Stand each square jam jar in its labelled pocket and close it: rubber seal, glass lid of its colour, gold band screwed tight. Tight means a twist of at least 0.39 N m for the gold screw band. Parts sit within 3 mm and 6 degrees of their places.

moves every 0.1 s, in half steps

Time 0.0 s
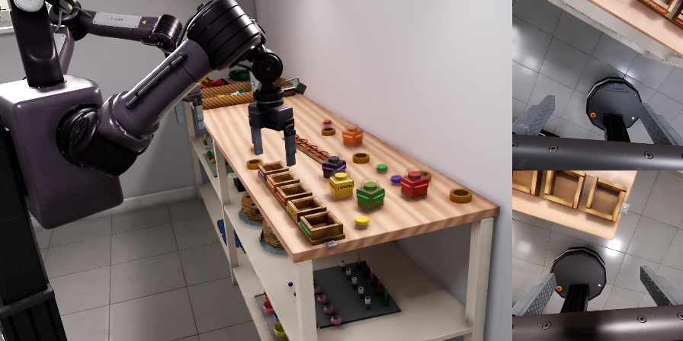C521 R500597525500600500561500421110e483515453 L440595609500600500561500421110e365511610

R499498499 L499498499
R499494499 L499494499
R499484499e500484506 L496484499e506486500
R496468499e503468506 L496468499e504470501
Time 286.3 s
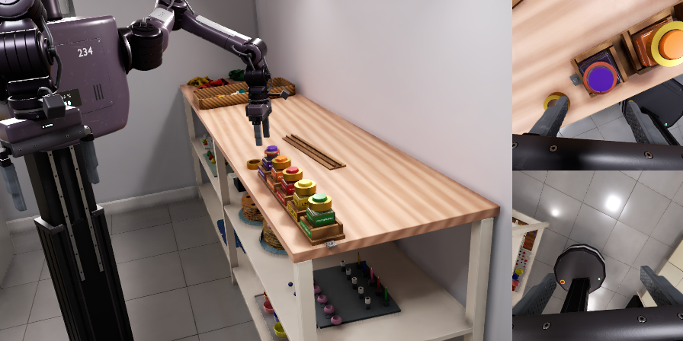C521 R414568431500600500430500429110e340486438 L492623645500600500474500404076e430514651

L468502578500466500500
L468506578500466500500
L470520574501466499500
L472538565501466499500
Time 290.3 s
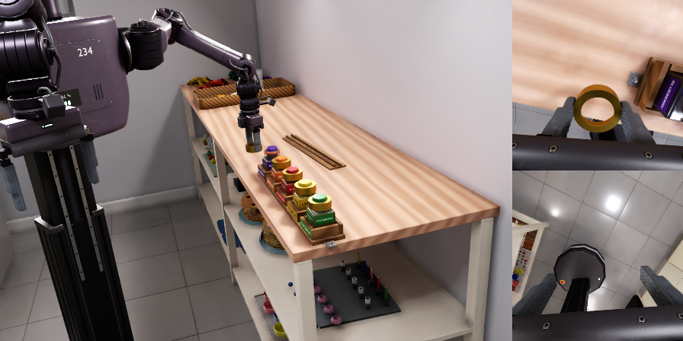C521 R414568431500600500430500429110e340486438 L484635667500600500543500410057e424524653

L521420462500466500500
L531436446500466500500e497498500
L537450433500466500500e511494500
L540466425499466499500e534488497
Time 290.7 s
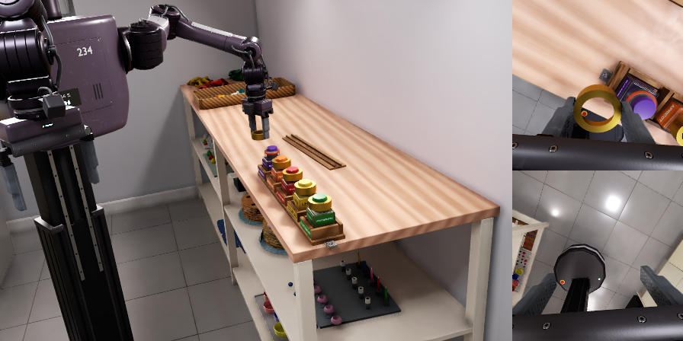C521 R414568431500600500430500429110e340486437 L491622654500600501564500424057e423522653

L539482423499466501500
L535506430500468500500
L529528445499470499500
L515536470499482499500
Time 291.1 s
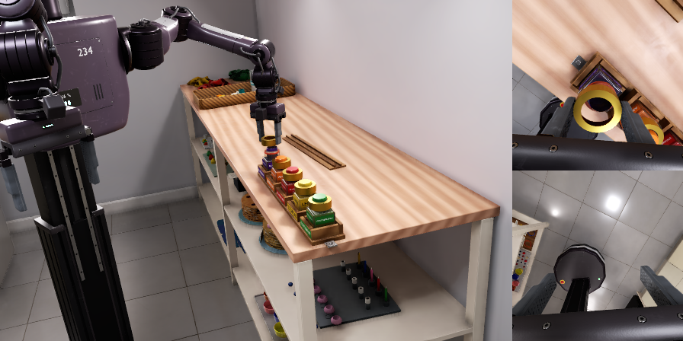C521 R414568431500600500430500429110e340486438 L499625640500600500580500440057e432524652

L503534491e516526498
L496520499e501518501
Le499506501
hold
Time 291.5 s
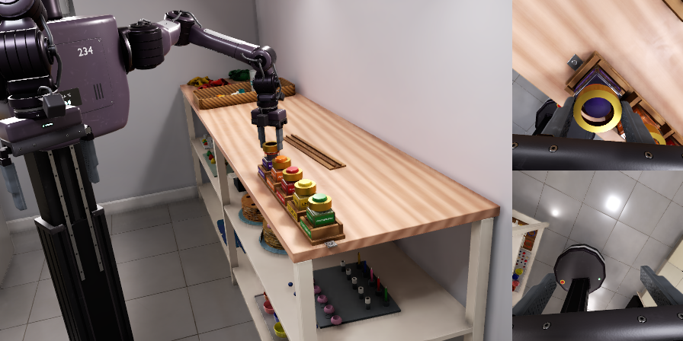C521 R414568431500600500430500429110e340486437 L499629640500600500581500441057e434527652

hold
hold
hold
L499498501
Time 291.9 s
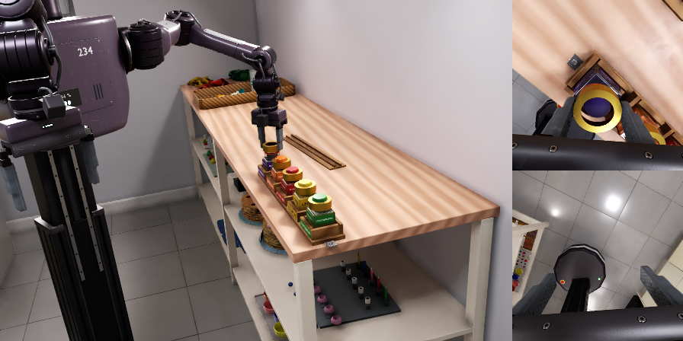C521 R414568431500600500430500429110e340486437 L499629640500600500581500441057e434527652

L500498500
hold
hold
hold
L496504501500490500500
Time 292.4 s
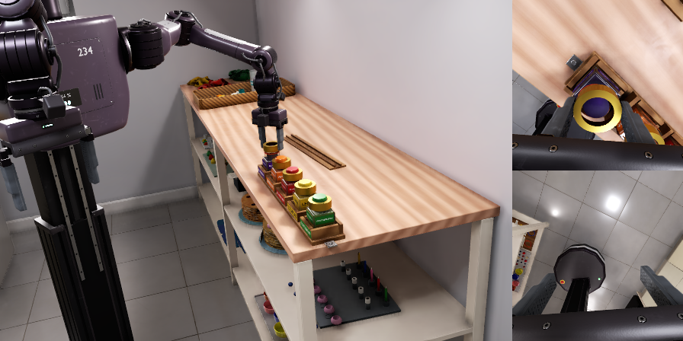C521 R414568431500600500430500429110e340486437 L499629640500600500581500441057e434527652

L493508504500480500500
L496508504500476500500
L497506503500478500500
L497504500
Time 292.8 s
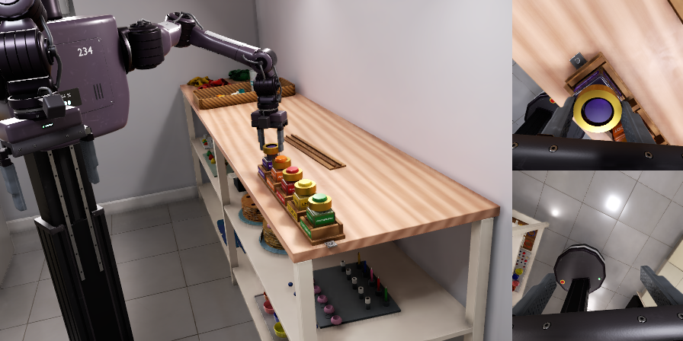C521 R414568431500600500430500429110e340486437 L499631640500600500589500455057e434528652

L499502499501496499500
L499504499
L497508500499508499500
L497506500499544499500
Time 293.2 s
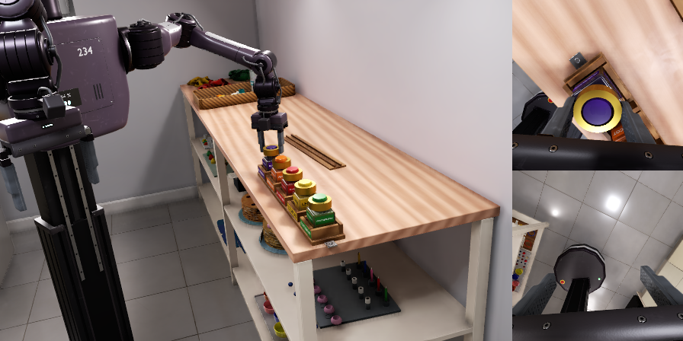C521 R414568431500600500430500429110e340486437 L499632640500600500589500454057e434529652

L499502499500584500500e514484497
L499502499500602500500
L499502499500604500500
L499502499500606500500
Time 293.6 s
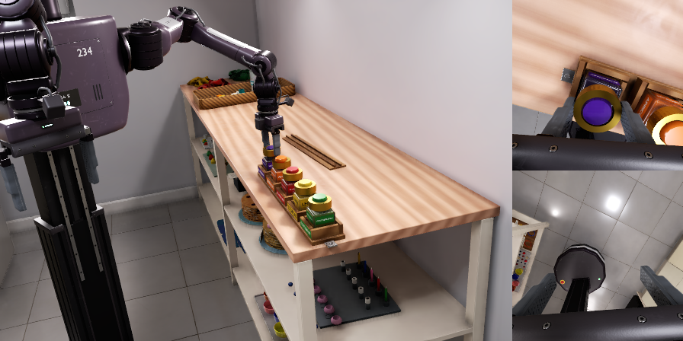C521 R414568431500600500430500429110e340486438 L499633640500600500538500408057e437523652

L499502499500606500500e517478494
L499502499500606500500
L499502499500606500500
L499502499500606500500e515480493
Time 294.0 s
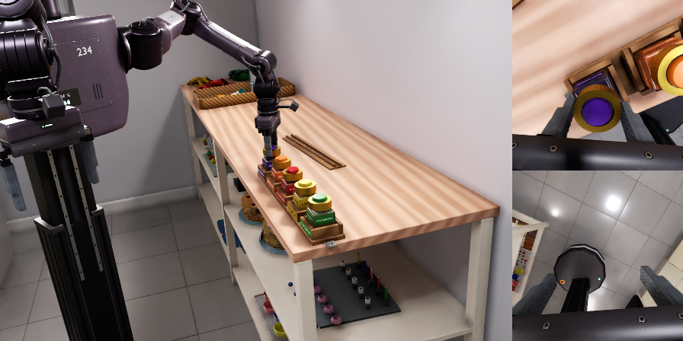C521 R414568431500600500430500429110e340486437 L499633640500600500461500408057e441518650

L499502499500606500500
L499502499500606500500
L499502499500606500500
L499502499500606500500
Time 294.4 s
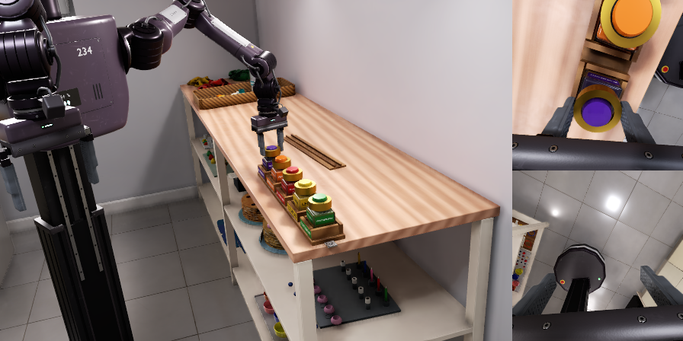C521 R414568431500600500430500429110e340486437 L499633640500600500407500464057e444513648

L499502499500606500500e515482490
L497502500500606500500
L497502500500606500500
L497502500500604500500
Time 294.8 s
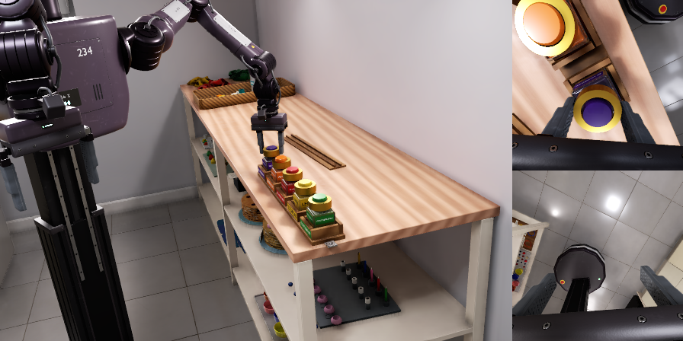C521 R414568431500600500430500429110e340486438 L499633640500600500409500542057e448508645

L499502499500604500500e517486489
L499502499500606500500
L499502501500606500500
L499500501500606500500
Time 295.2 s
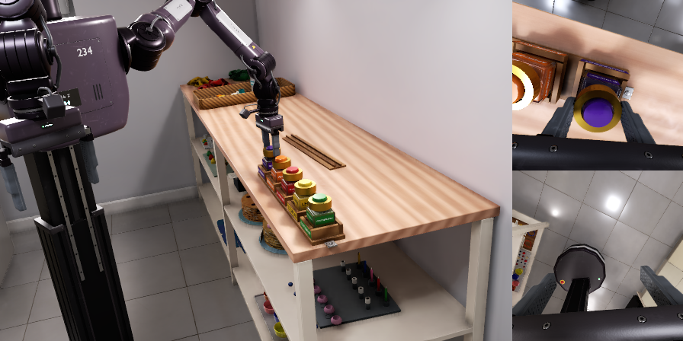C521 R414568431500600500430500429110e340486438 L499633640500600500466500594057e452504642

L500500500500606500500
L500500500500606500500e517488486
L500500500499604499500
L499500501499604499500
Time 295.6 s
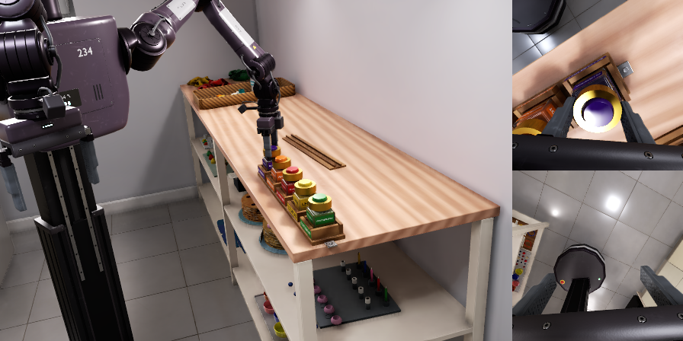C521 R414568431500600500430500429110e340486438 L499633640500600500544500590057e455501639

L499500501501606499500
L499500499501606499500e518492484
L500500500500604500500
L500500500500604500500
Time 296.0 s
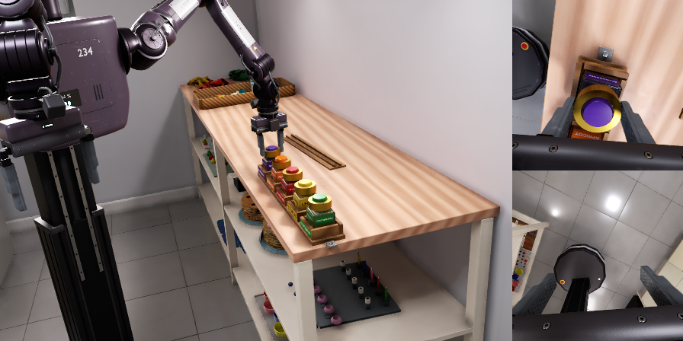C521 R414568431500600500430500429110e340486438 L499633640500600500595500531057e459498635

L499500501500596500500
L499500501500560500500
hold
hold
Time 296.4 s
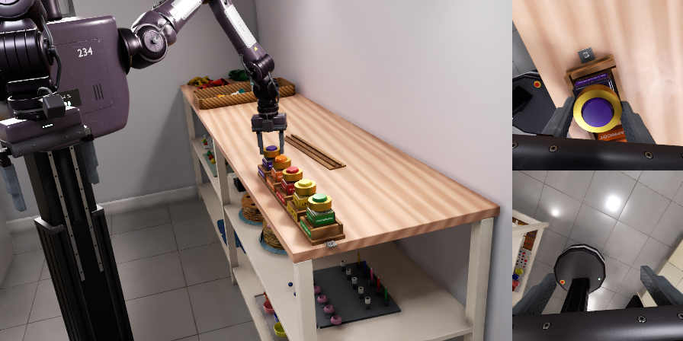C521 R414568431500600500430500429110e340486438 L499633640500600500599500485057e462497632

hold
L497500500500500500510
L497500500500500500509
hold
hold
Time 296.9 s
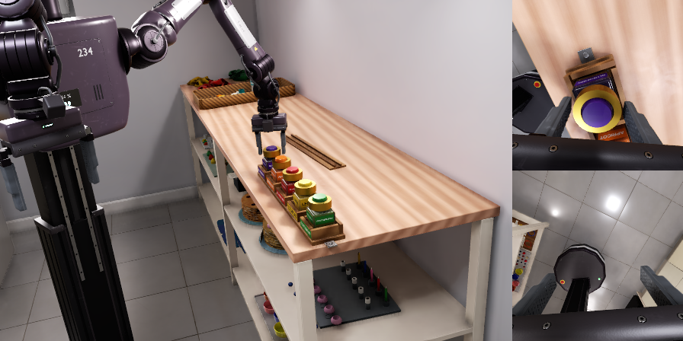C521 R414568431500600500430500429110e340486438 L499634640500600500599500485067e462497632

L497498500500494500500
L497498500500458500500e490506513
L497498500500418500500
L496498499500398500500
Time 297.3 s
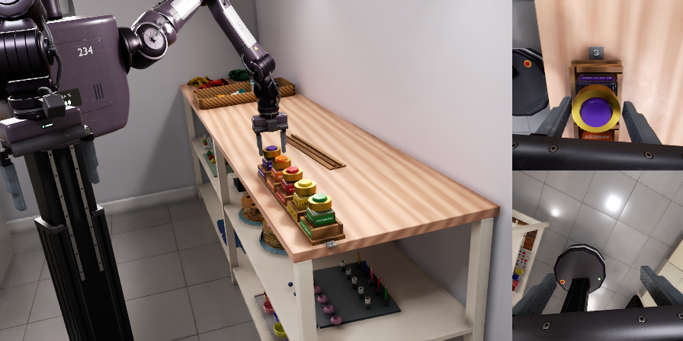C521 R414568431500600500430500429110e340486437 L499634640500600500596500526066e460498634

L494498500500392500500
L497498500500392500500e479516521
L497498500500392500500
L497498500500392500500
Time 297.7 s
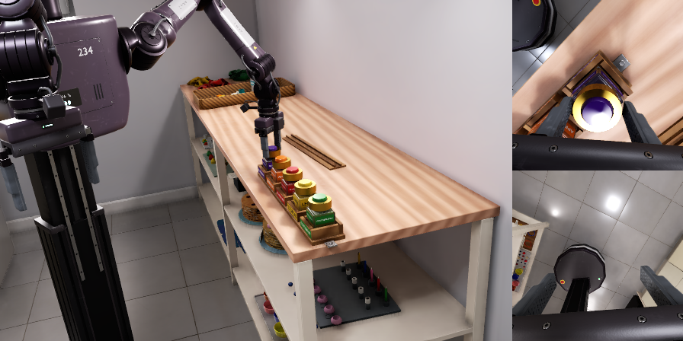C521 R414568431500600500430500429110e340486437 L499634640500600500546500589066e456501639

L497498500500392500500
L497498500501392499500
L497498500500394500500e483522517
L497498500500394500500
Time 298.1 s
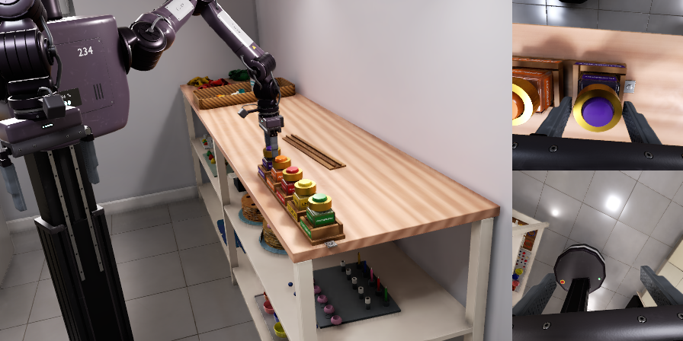C521 R414568431500600500430500429110e340486437 L499634640500600500466500594066e452504642

L497498500500392500500
L497500500500392500500
L499498501500392500500e482524516
L497498500500392500500
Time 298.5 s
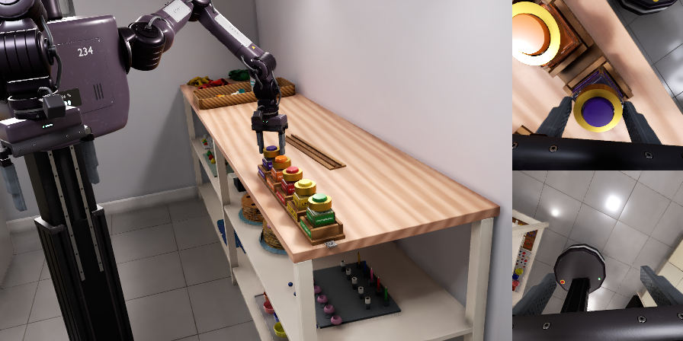C521 R414568431500600500430500429110e340486437 L499634640500600500408500539066e448508645

L497498500500392500500
L496498501500394500500
L497498500500394500500e486526511
L499498499500392500500
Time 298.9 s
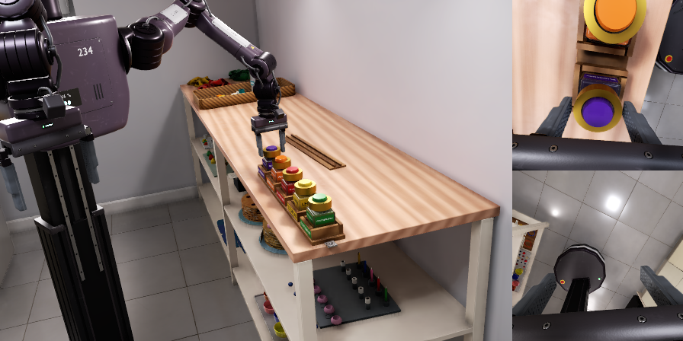C521 R414568431500600500430500429110e340486437 L499634640500600500409500459066e444513648

L499498499500392500500
L497498500500392500500e485528510
L497498500500392500500
L497498500500392500500
